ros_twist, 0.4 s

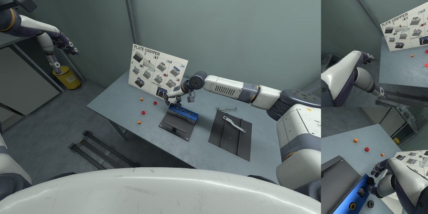R 525 -67 96, 1 -1 -100, 24 97 -1, 32, tips 15 24 124, 24 70 126, 7 70 126, -10 41 65, -22 39 58. L 472 337 413, 0 0 -100, -100 0 0, 96, tips 15 12 123, 21 -106 124, 4 -106 125, -13 -107 122, -28 -104 102. Camera 122 1 626, 58 1 -82, 1 -100 0

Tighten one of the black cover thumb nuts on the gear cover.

right_twist: {linear: {x: -0.001, y: 0.001, z: 0.000}, angular: {x: -0.02, y: 0.02, z: 1.76}}
right_gripper: {position: 0.031}
right_thumb: {thumb_x: 0.000, thumb_y: 0.000, thumb_z: 0.000}
right_index: {index_x: 0.000, index_y: 0.000, index_z: 0.000}
right_middle: {middle_x: 0.000, middle_y: 0.000, middle_z: 0.000}
right_ring: {ring_x: 0.000, ring_y: -0.003, ring_z: 0.002}
right_little: {little_x: 0.000, little_y: 0.000, little_z: 0.000}
left_twist: {linear: {x: 0.000, y: 0.000, z: 0.000}, angular: {x: 0.00, y: 0.00, z: 0.00}}
left_gripper: {position: 0.096}
left_thumb: {thumb_x: 0.000, thumb_y: 0.000, thumb_z: 0.000}
left_index: {index_x: 0.000, index_y: 0.000, index_z: 0.000}
left_middle: {middle_x: 0.000, middle_y: 0.000, middle_z: 0.000}
left_ring: {ring_x: 0.000, ring_y: 0.000, ring_z: 0.000}
left_little: {little_x: 0.000, little_y: 0.000, little_z: 0.000}
